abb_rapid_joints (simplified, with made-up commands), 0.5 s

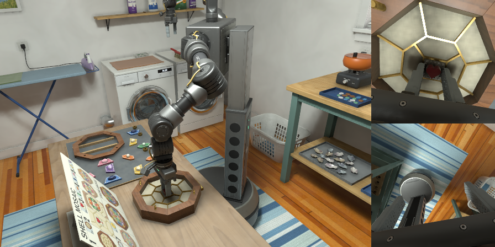R joints 146 43 -126 110 -83 37 146, 453 -358 456, 0 0 -100, 0 -100 0, 110. L joints 96 124 -128 85 -56 0 -78, 21 731 45, 1 0 -100, 76 -65 1, 32. Torso joints 786. Base. Camera -385 1464 763, 35 -82 -46, -93 -37 -5
T_ROB_R: MoveAbsJ [145.6,43.0,-126.4,109.6,-83.4,37.5,145.9], v10, fine, tool0;
T_ROB_R: g_MoveTo 110.0;
T_ROB_L: MoveAbsJ [95.7,123.5,-128.0,85.0,-56.2,-0.2,-78.1], v10, fine, tool0;
T_ROB_L: g_MoveTo 32.1;
Set_torso [785.9];
Set_base [0.0,0.0,0.0];

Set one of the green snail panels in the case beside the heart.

T_ROB_R: MoveAbsJ [145.7,43.1,-126.5,109.6,-83.4,37.5,145.8], v10, fine, tool0;
T_ROB_L: MoveAbsJ [90.9,124.6,-121.4,88.5,-59.0,0.5,-76.4], v60, fine, tool0;
T_ROB_L: g_MoveTo 32.0;
Set_base [0.1,0.0,0.0];
